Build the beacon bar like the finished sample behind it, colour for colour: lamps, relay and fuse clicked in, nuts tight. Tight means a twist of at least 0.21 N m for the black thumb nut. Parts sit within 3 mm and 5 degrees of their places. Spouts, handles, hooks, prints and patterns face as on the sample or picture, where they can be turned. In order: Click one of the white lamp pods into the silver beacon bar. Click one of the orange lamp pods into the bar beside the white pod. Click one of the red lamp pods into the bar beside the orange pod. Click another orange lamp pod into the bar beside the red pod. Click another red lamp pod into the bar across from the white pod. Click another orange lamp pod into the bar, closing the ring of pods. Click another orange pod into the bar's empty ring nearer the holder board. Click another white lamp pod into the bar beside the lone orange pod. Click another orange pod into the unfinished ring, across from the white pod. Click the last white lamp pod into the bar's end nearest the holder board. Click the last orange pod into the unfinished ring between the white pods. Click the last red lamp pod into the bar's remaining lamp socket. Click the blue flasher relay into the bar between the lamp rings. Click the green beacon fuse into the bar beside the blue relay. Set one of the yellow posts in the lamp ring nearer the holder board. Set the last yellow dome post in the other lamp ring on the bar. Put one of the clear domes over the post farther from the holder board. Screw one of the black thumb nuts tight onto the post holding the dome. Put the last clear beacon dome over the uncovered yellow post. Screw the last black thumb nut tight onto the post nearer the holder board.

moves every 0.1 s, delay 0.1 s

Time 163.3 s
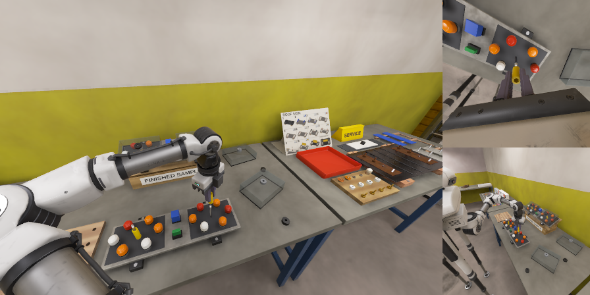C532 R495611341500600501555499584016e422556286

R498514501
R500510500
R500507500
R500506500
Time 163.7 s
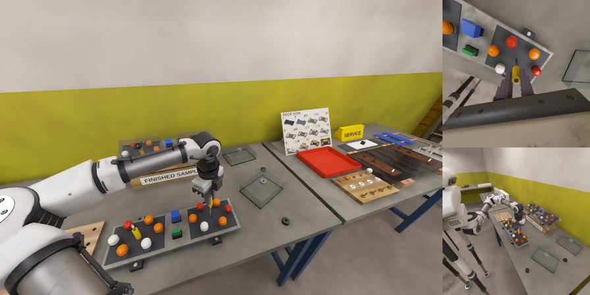C532 R494616341500600500555500584016e422559286

R500505500
hold
hold
hold
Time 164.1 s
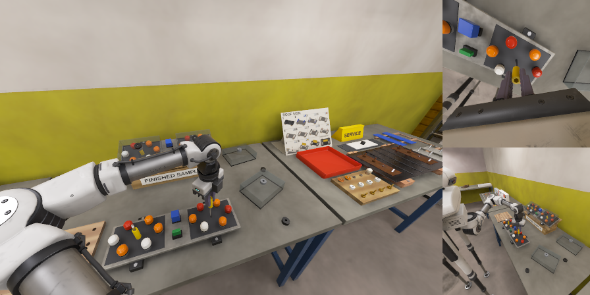C532 R494618341500600500555500584016e422560287

R500505500
R500512500
R500519500
R500523500e499508502
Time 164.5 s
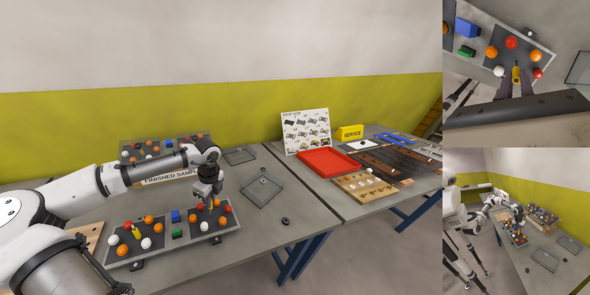C532 R494621341500600500555500584016e422561287

R500525500e498510502
R500524500e498510502
R500520500e499508502
R500515500
